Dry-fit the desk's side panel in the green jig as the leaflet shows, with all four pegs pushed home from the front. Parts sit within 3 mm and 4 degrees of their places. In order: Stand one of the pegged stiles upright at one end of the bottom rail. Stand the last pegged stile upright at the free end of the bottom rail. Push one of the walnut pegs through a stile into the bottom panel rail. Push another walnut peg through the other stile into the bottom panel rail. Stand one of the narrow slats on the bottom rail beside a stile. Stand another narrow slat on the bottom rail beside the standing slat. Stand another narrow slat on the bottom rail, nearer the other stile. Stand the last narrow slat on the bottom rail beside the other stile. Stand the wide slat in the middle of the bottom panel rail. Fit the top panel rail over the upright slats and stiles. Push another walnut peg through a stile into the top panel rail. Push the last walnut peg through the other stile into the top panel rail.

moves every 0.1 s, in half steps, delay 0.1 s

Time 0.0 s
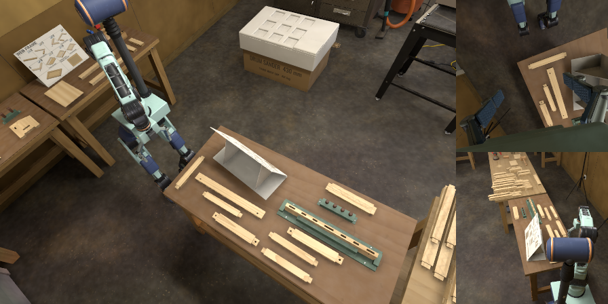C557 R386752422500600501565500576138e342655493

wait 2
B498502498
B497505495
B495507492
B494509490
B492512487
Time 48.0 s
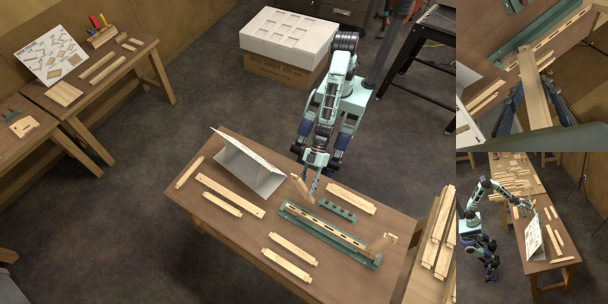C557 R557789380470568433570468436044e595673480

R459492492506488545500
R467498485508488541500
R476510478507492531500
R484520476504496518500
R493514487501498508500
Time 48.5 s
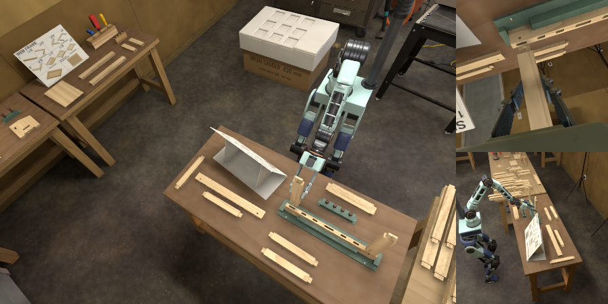C557 R548790376455557432583498444044e603677470

R498504498
hold
hold
hold
hold
R496508500502500498500
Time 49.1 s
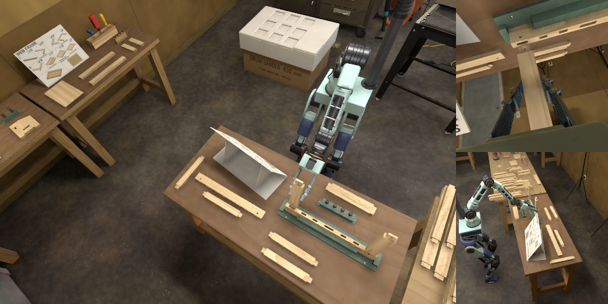C557 R547791375454557432583500444044e603679468

R494516499
R494512499500500498500
hold
hold
hold
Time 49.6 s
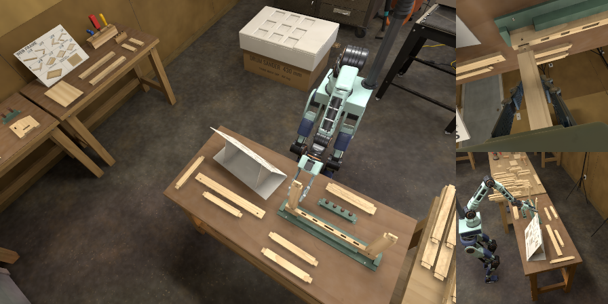C557 R546793375455558432583499444044e602680467

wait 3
R500500500
R500502502
R500506502
R500510500
R500510500
R502510500
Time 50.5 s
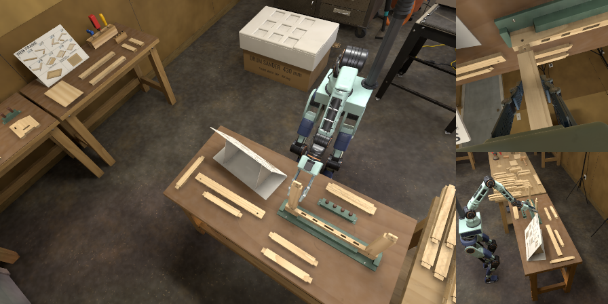C557 R546794375455558432583499444044e601681466

hold
R500502500
hold
hold
R502510500
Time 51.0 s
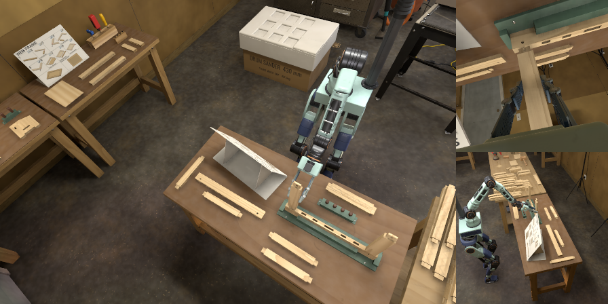C557 R546796375455558432583499444044e601682465

R502520500
R502526502
R500524502
R500514500502500498500
R500504500502500500513
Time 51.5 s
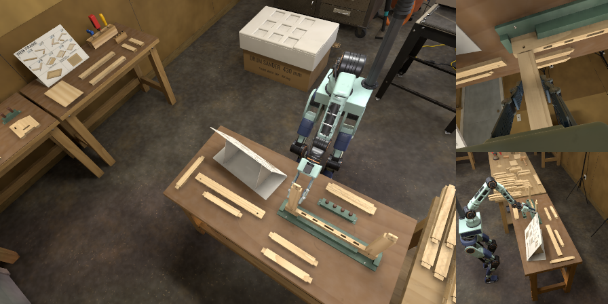C557 R547801375455558432583499444044e600685463

hold
hold
hold
hold
hold
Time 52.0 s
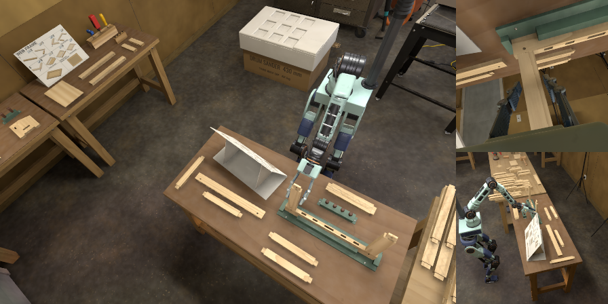C557 R546801375455558432583500444057e600685463

hold
hold
R512486517
R523472532500502498500
R527472533499506492500
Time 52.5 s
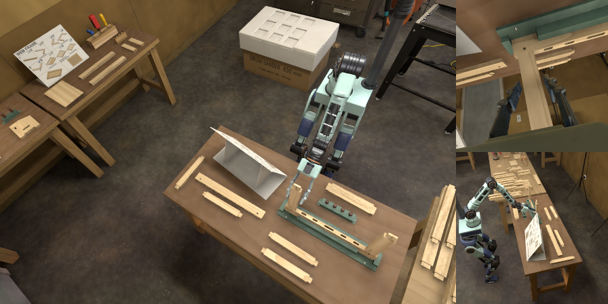C557 R547801377455558433583500444057e600684464

R526488520499510486479
R525508508502516474500
R528520501503524464500
R528526499502526458500
R534524499502526458500
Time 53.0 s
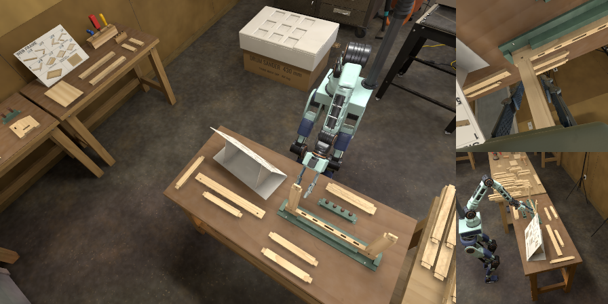C557 R555799382458567439574486434038e604678468

R536522503504526456500
R540520500504524456500
R538520501504522458500
R540520502504522458500
R542516500504522456500
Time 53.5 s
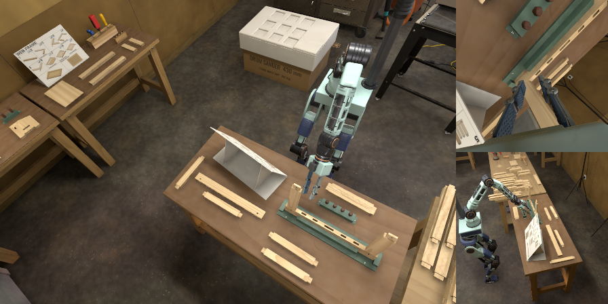C557 R565805382475583449545463418036e604679468

R544516500506522456500
R544516498506522456500
R547514496506522456500
R543512494508522457500
R545512494508520457500
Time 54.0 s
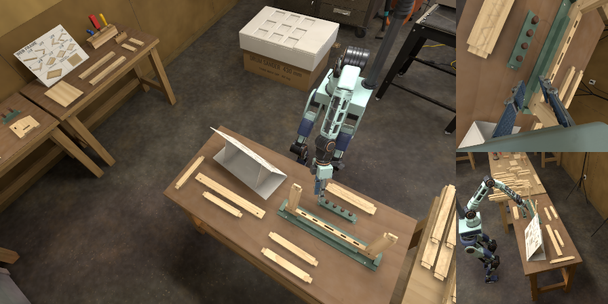C557 R577809382501590457509457410036e602681466

R547512490508520457500
R545510488508522459500
R545508486508522457500
R546510484508522457500
R544510480508522457500
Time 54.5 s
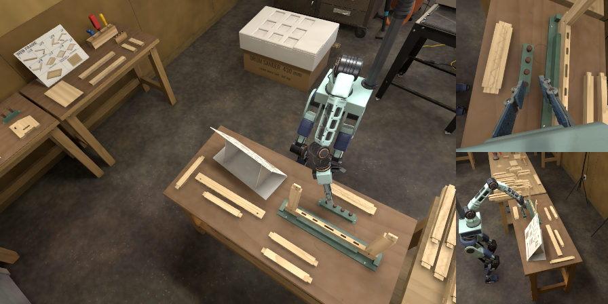C557 R590812379529588461474468409036e597688461

R549510474510522457500
R547512468510522459500
R545514466510520461500
R539518467507516468500
R531520473504510480500
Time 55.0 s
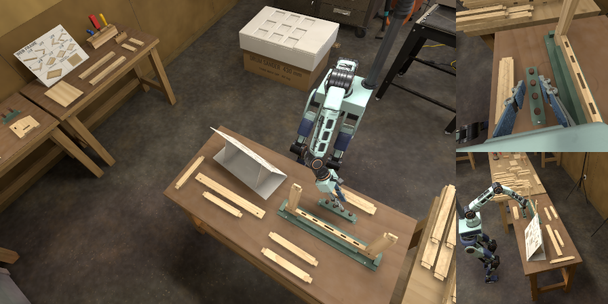C557 R603815372554575461448493415036e590700456

R515514485
R504506496500502498500
hold
hold
hold
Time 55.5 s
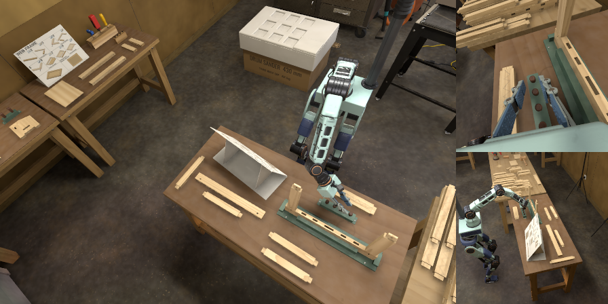C557 R607818368558571460443500418036e589706453

hold
R509506495
R517516488
R524526484
R526532482
R522526484498500500500
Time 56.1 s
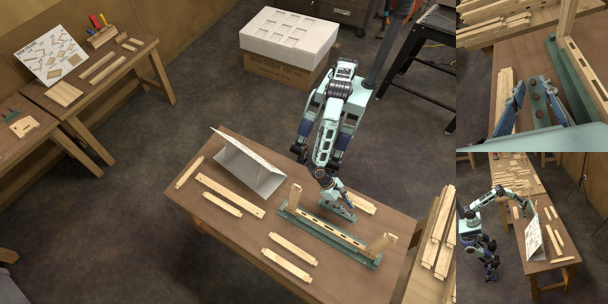C557 R611822365558571460443500418036e590708451

R515518491
R507506495
R502502498
hold
R500500500500500500464
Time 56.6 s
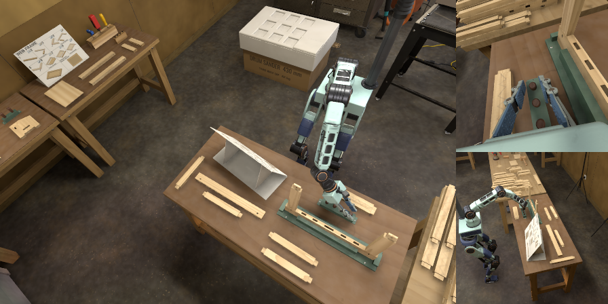C557 R614825363558571460443500418036e591712449

hold
hold
hold
hold
hold
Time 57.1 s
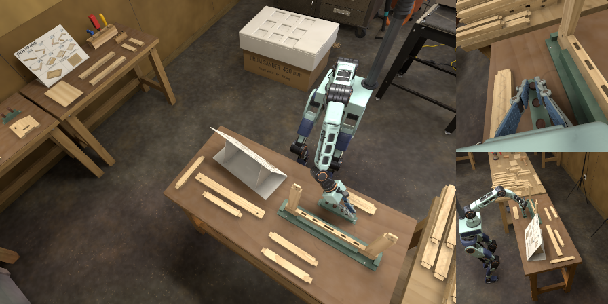C557 R614825363558571460443500418017e591712449

hold
hold
R500474500
R502448498500500502500
R509444491503496510500
R520460480506490521500
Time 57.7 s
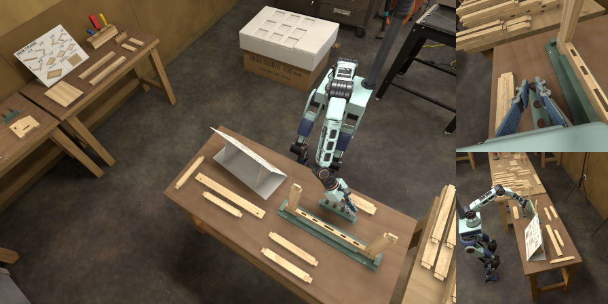C557 R614818363557571459443499418016e592708451

R529478470507484531500
R529490468506478541500
R525494470504474543500
R522494474504470543500
R520494480502470542500
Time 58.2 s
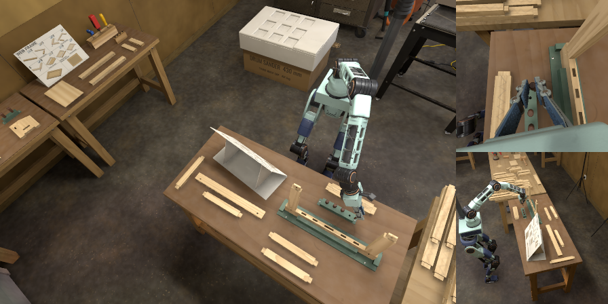C557 R620813356537589473463488408016e611704447

R518492484500470542500
R515492485498468540500
R513494485498466540500
R513498487499464538500
R515498487497464538500
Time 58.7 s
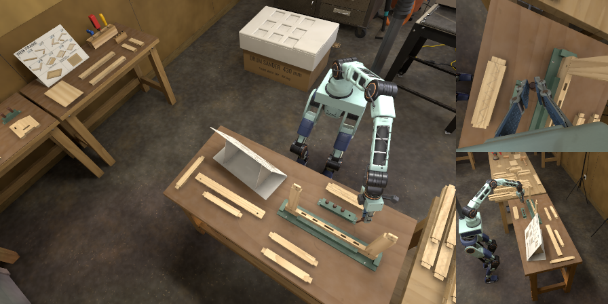C557 R625812352509598480499480402016e630707445

R513500487495466538500
R513502487495464538500
R515508487493464535500
R515512485491464535500
R518514484489466537500
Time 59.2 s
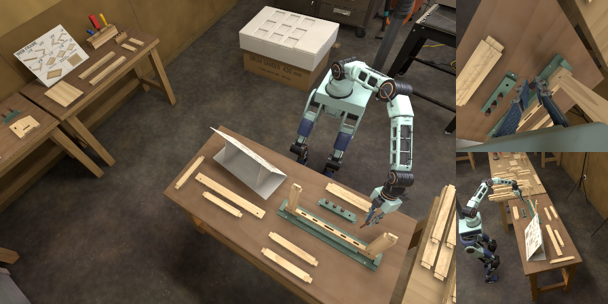C557 R628813348483595473539482410016e645710446

R518516482489466537500
R520522478489466535500
R520528476487466535500
R523536472485466535500
R523540466485468533500
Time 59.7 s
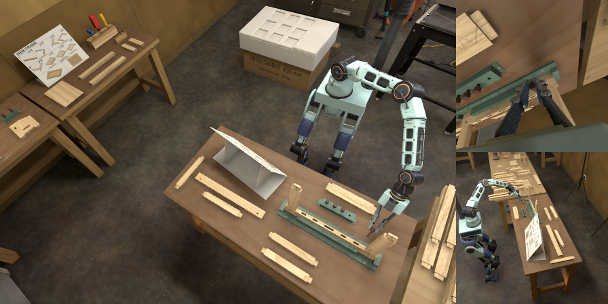C557 R633819342465582455570491430016e661716449

R515538463488474527500
R507528467490482519500
R502516482495490510500
hold
hold
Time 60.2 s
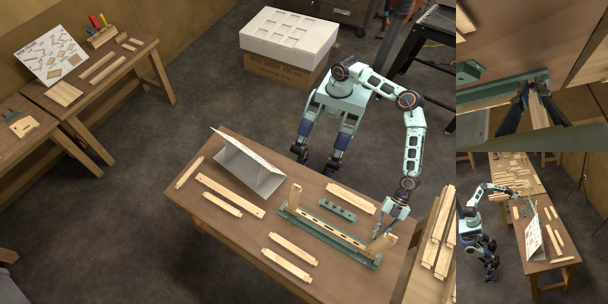C557 R636826335460570441583500444016e671732451

hold
hold
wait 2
R498500498
hold
hold
